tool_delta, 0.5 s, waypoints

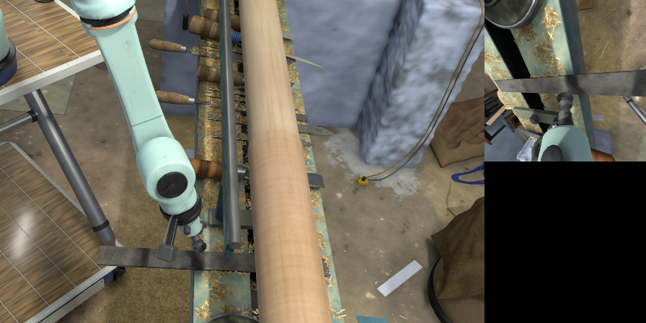R 32 817 600, 35 94 -3, -94 35 -4, 40. Camera 858, 9 70 71, 99 -13 0

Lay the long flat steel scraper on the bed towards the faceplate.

R504540426513518497500
